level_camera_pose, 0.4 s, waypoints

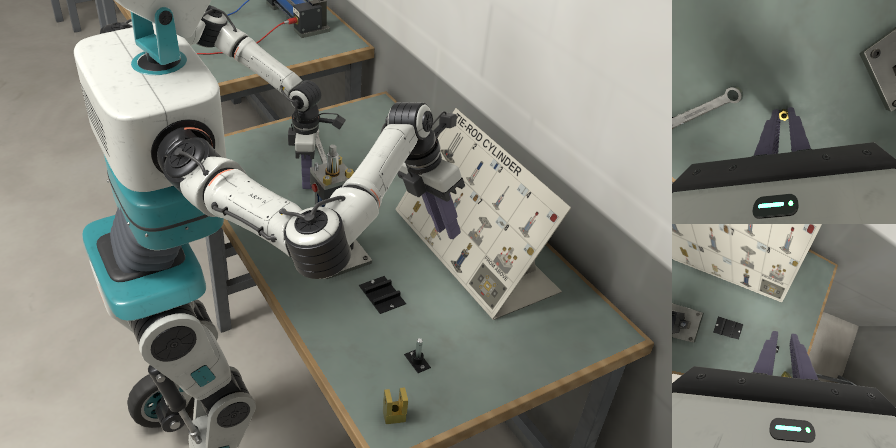R 217 968 1123, 34 94 3, 59 -19 -78, 23. L -66 1261 1645, 0 100 0, -3 0 -100, 16. Base. Camera 1278, 0 65 76, 100 -1 0
R554742531534594503559481422023 L483815661500600500497500400016 B500500500

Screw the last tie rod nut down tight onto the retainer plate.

L483805659501600500497500400000
